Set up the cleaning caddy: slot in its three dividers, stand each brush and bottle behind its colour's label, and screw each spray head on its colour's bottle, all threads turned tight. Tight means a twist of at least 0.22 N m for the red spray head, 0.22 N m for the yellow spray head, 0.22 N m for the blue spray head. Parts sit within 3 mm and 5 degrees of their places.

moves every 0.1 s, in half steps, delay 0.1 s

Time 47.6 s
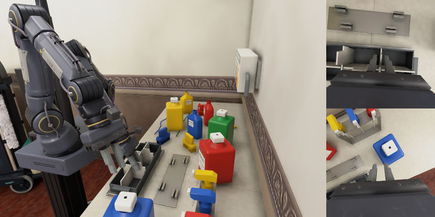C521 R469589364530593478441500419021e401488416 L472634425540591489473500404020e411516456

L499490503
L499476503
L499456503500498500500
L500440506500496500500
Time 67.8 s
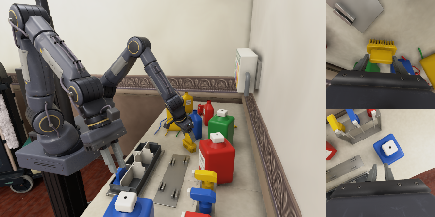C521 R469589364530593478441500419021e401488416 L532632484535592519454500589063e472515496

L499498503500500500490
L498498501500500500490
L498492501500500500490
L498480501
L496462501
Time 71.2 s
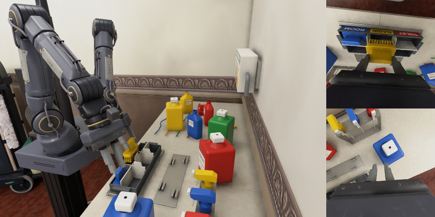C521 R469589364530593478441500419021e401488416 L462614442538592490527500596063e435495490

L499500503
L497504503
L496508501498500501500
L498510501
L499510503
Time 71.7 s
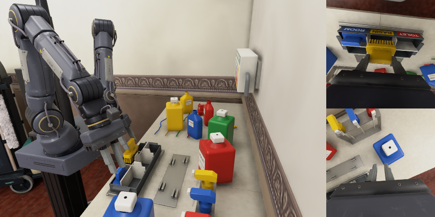C521 R469589364530593478441500419021e401488416 L462615442538592489527500596063e435495489

L499510503
L498510501
L498510501
L499508503
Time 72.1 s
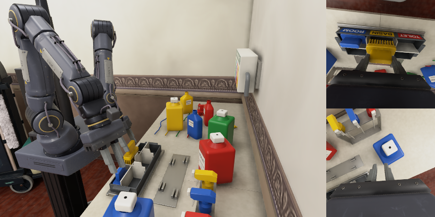C521 R469589364530593478441500419021e401488416 L462618442538592489527500596063e434496487

L499508503
L499510503
L496510501
L497508503
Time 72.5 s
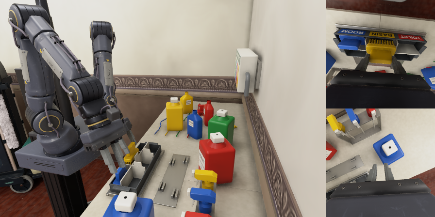C521 R469589364530593478441500419021e401488416 L462620442538592489527500596063e434497484

L499508503
L501510502
L498510501
L499510503
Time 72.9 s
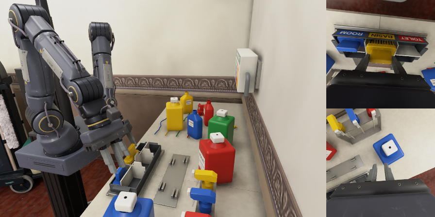C521 R469589364530593478441500419021e401488416 L462623442538592489527500596063e433498482

L499510503
L499508503
L498508501
L499510503
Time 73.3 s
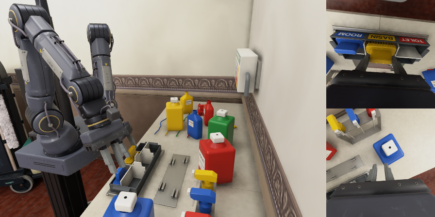C521 R469589364530593478441500419021e401488416 L462625442538592489527500596063e432499479

L499510503
L499508503
L499508503
L499510503
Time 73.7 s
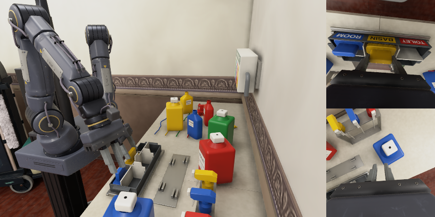C521 R469589364530593478441500419021e401488416 L462627442538592489527500596063e431501476

L498510501
L498508501
L499508503
L499508503
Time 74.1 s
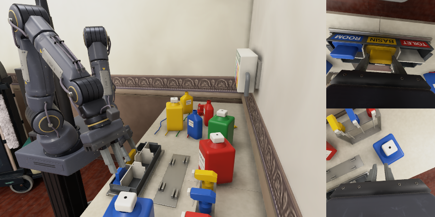C521 R469589364530593478441500419021e401488416 L462630442538592489527500596063e430502474

L499506503
L499506503
L499506503
L499498503
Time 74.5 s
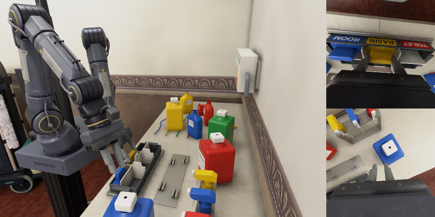C521 R469589364530593478441500419021e401488416 L462631442538592489527500596063e429504471

hold
hold
hold
hold
hold
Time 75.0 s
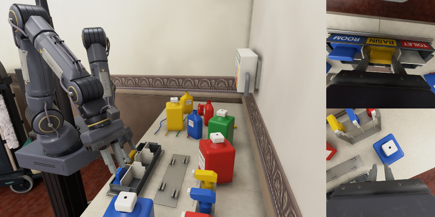C521 R469589364530593478441500419021e401488416 L462631442538592489527500596063e429504472

L499498503499500498510
hold
hold
hold
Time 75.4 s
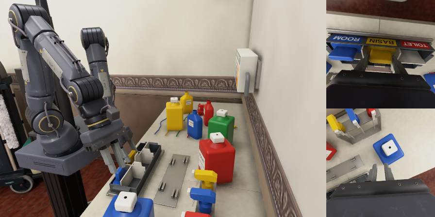C521 R469589364530593478441500419021e401488416 L462631442538592489527500596073e428504471

hold
L498488501
L499472503
L503452508498496501500
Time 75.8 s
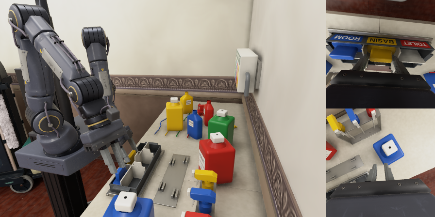C521 R469589364530593478441500419021e401488416 L462629442539592489527500596073e429503472

L509436514496490501500
L528432530492482503500
L550438550489472504500
L563448562484462504500
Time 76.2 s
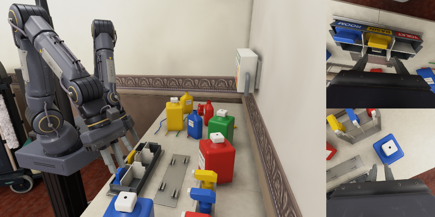C521 R469589364530593478441500419021e401488416 L467616446538592489517505598073e435496488

L567456565481456505483
L561468563477450506500
L561474563475442507500
L557482556475438507500
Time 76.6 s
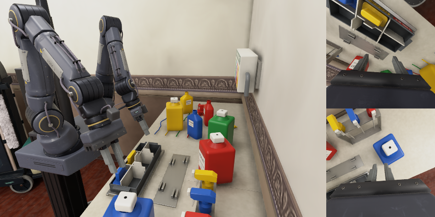C521 R469589364530593478441500419021e401488416 L480608458538592488487518597070e439491507

L555484552473434508500
L550488548473434508500
L547490547471432509500
L544492545471430509500
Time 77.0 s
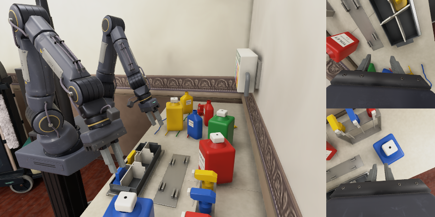C521 R469589364530593478441500419021e401488416 L493605471538592488438535570056e440490516

L544492545469428509500
L544494544469430509500
L543496542470430511500
L543496542470430511500
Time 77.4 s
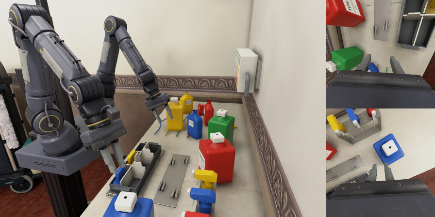C521 R469588364530593478441500419021e401488416 L503604480538592487410539519056e441491521

L544496544471432509500
L548496548471430509500
L550496550472432510500
L553496551474438510500
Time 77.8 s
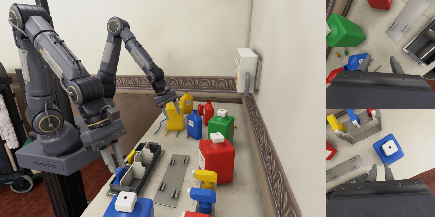C521 R469588364530593478441500419021e401488416 L513603490537592486412530462056e444492524

L556494554474440510500
L561494561476442509500
L567492567477446508500
L572492569481456507500e535520515
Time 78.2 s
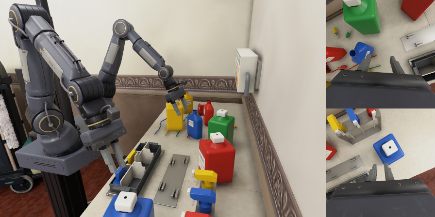C521 R469588364530593478441500419021e401488416 L526602502537592485437513424056e450495529

L573494571483462506500
L560498559489472504500
L544502544492482503500
L524506525496490500500
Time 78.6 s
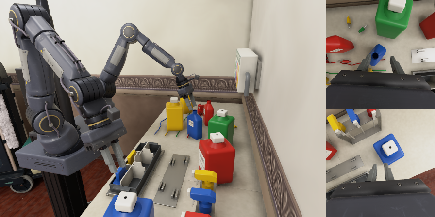C521 R469588364530593478441500419021e401488416 L541602516536592485458502409056e457499532

L509508514
L501504504
L500500500500500500500
hold
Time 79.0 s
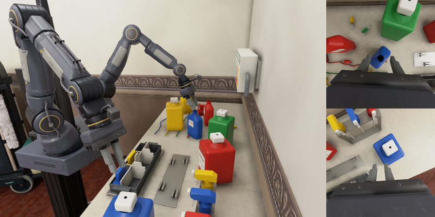C521 R469588364530593478441500419021e401488416 L544603518537592484461500408056e460501533

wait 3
L497500499
L497500497
hold
hold
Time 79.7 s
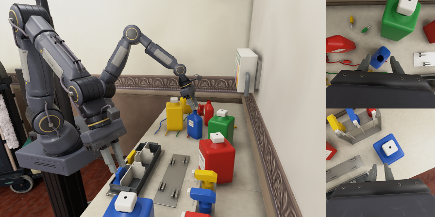C521 R469588364530593478441500419021e401488416 L544603518537592484461500408056e460501533

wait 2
L498504501
L497508499
L497508499499500498500
L498508501
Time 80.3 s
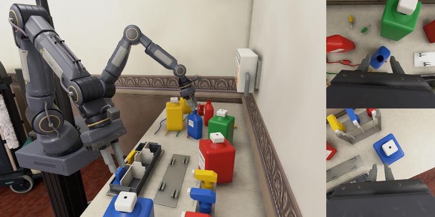C521 R469588364530593478441500419021e401488416 L544604518537592484461500408056e461502533

L498508501
L498508501
L498508501
L498508501
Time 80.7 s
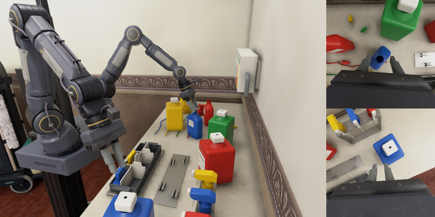C521 R469588364530593478441500419021e401488416 L544607518538591484461500408056e462502533

L497508499
L497508499
L498508501
L498508501
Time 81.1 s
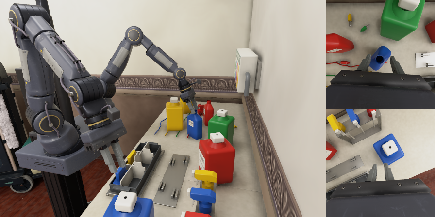C521 R469588364530593478441500419021e401488416 L544609518538591484461500408056e463503533

L498506501
L498504501
hold
L497500499
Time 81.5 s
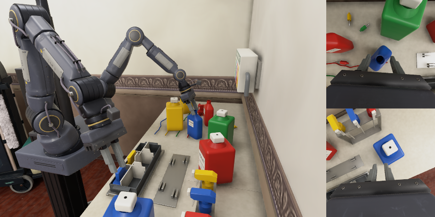C521 R469588364530593478441500419021e401488416 L544610518538591484461500408056e464504533

hold
hold
hold
L498498501500500500464
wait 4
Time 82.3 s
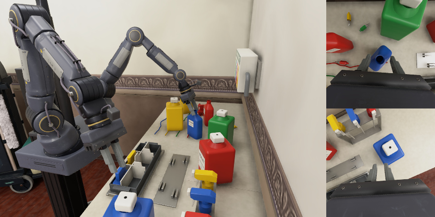C521 R469588364530593478441500419021e401488416 L544611518537591484461500408051e464504533

hold
hold
hold
L498492501
L498480501500500500492
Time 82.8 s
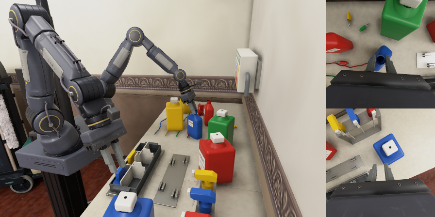C521 R469588364530593478441500419021e401488416 L544611518537591484461500408026e464504533

L497464499
L494448496
L484442480500502500500
L466448455500506500500
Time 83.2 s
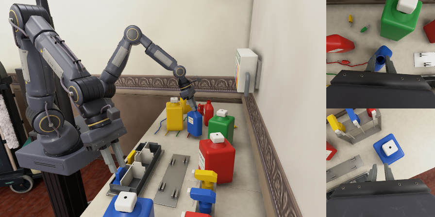C521 R469588364530593478441500419021e401488416 L543604517537591484461500408026e460501533

L448460430500508500500
L434466409500512500500
L429474400500516500500
L427478399500518500500
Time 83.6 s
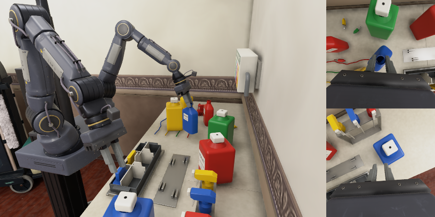C521 R469588364530593478441500419021e401488416 L533595503536591482456500410026e450495530

L427480401500522500500
L427482401498526501500
L427482401498530501500
L430482404500530500500
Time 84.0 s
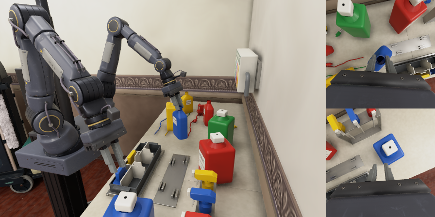C521 R469588364530593478441500419021e401488416 L518590481533591476441500419026e443492527

L430482404500532500500
L427482401500534500500
L428482403498532501500e491496471
L429482405498530501500
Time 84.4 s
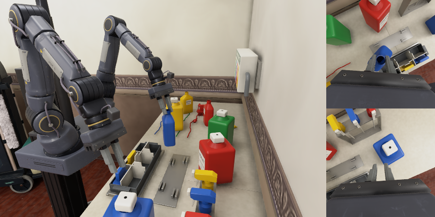C521 R469588364530593478441500419021e401488416 L503587460527591469424500435026e440490524

L425480402500528500500
L425480400500526500500
L427482401498522501500
L427484399498518501500
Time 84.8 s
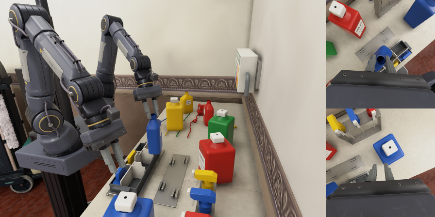C521 R469589364530593478441500419021e401488416 L487583439520591465412500452026e438490516

L428488403500516500500
L433496412500512500500
L447510430498508501500
L468524459
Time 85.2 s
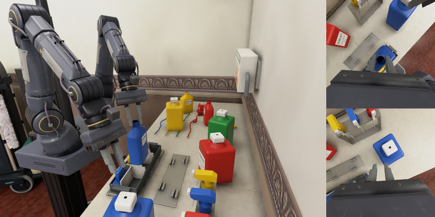C521 R469589364530593478441500419021e401488416 L474581420515592463407500462026e436491503

L483528483498502501500
L494520496500502500500
L499510503
L499504503
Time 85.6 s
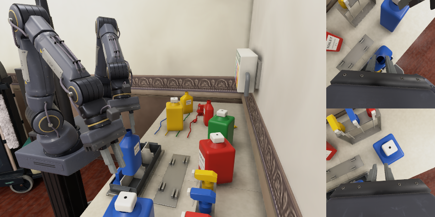C521 R469589364530593478441500419021e401488416 L468586411514591462406500465026e436493497

hold
hold
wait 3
L500498504
hold
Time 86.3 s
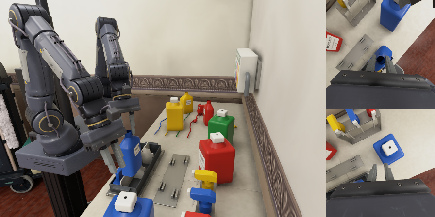C521 R469589364530593478441500419021e401488416 L468587411514591462406500465026e437493497

L500500504
hold
hold
hold
L499502503
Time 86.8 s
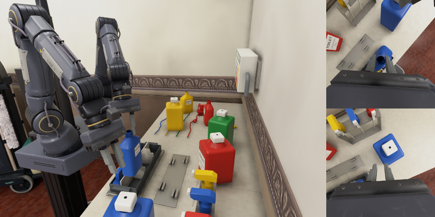C521 R469589364530593478441500419021e401488416 L468587412514591462406500465026e437493497

L499506503
L498508501
L498508501
L499508503
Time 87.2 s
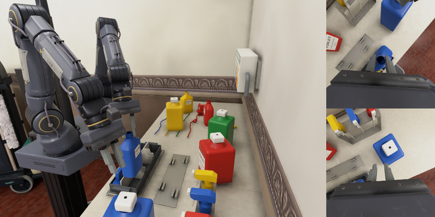C521 R469589364530593478441500419021e401488416 L468588412514591462406500465026e437493496

L499510503
L499510503
L499510503
L499508503
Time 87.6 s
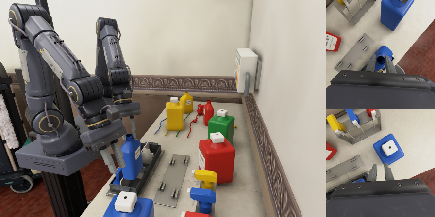C521 R469589364530593478441500419021e401488416 L468591411514591462406500465026e438494495

L499508503
L499508503
L497510503
L497510503
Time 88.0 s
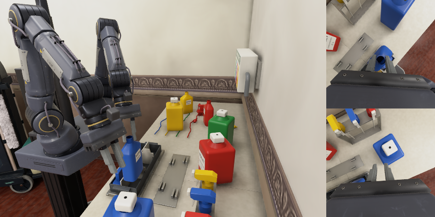C521 R469589364530593478441500419021e401488416 L468593411514591462406500465026e438494494

L499508503
L499508503
L499510503
L498510501
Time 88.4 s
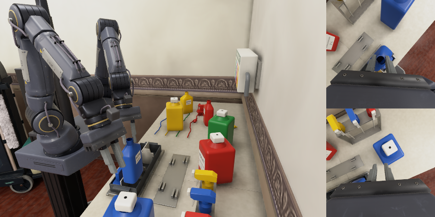C521 R469589364530593478441500419021e401488416 L468595412514591462406500465026e438495493

L499508503
L499508503
L499510503
L499510503
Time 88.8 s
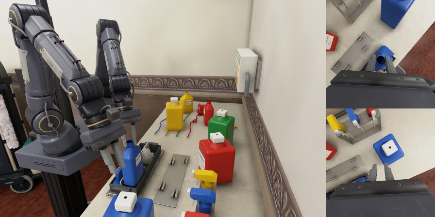C521 R469589364530593478441500419021e401488416 L468598412514591462406500465026e439495491

L499508503
L499508503
L499510503
L499510503
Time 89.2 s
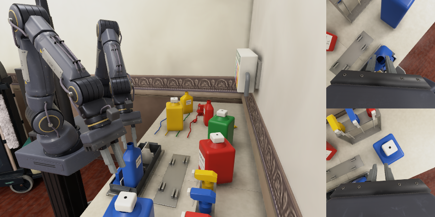C521 R469589364530593478441500419021e401488416 L468600411514591462406500465026e440496490

L499510503
L499508503
L499508503
L498508501
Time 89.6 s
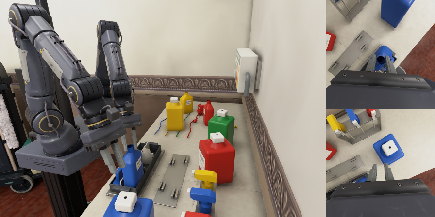C521 R469589364530593478441500419021e401488416 L468603412514591462406500465026e440497489

L498510501
L497510503
L497508503
L499508503
